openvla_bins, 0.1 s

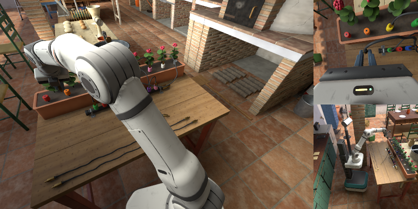R -459 -85 667, -32 40 86, 88 -20 42, 13. Base. Camera 1446, 0 -70 -71

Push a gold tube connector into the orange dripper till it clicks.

121 123 143 139 125 120 1 128 128 128
